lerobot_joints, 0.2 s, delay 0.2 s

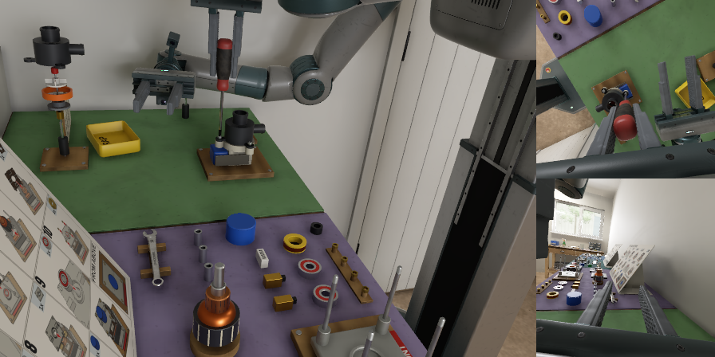R joints 22 13 7 74 99 -86 97, 655 -156 152, 26 97 0, 97 -26 0, 50. L joints 79 -7 -84 85 78 -96 162, 516 -184 215, 0 0 -100, 95 -32 0, 29. Torso joints 870. Base. Camera 734 712 484, -31 -82 -48, -95 30 10
{"right_j1.pos": 21.5, "right_j2.pos": 12.8, "right_j3.pos": 7.1, "right_j4.pos": 74.0, "right_j5.pos": 98.6, "right_j6.pos": -85.5, "right_j7.pos": 97.1, "right_grip.pos": 39, "left_j1.pos": 78.7, "left_j2.pos": -7.1, "left_j3.pos": -83.5, "left_j4.pos": 85.0, "left_j5.pos": 78.1, "left_j6.pos": -96.5, "left_j7.pos": 162.2, "left_grip.pos": 23, "t1.pos": 869.6, "forward.pos": 0.0, "left.pos": 0.0, "turn_left.pos": 0.0}

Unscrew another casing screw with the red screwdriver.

{"right_j1.pos": 21.5, "right_j2.pos": 12.8, "right_j3.pos": 7.1, "right_j4.pos": 74.0, "right_j5.pos": 98.6, "right_j6.pos": -85.5, "right_j7.pos": 97.1, "right_grip.pos": 39, "left_j1.pos": 83.9, "left_j2.pos": -6.8, "left_j3.pos": -89.2, "left_j4.pos": 85.3, "left_j5.pos": 83.6, "left_j6.pos": -91.0, "left_j7.pos": 106.7, "left_grip.pos": 1, "t1.pos": 869.8, "forward.pos": 0.1, "left.pos": -0.1, "turn_left.pos": 0.0}
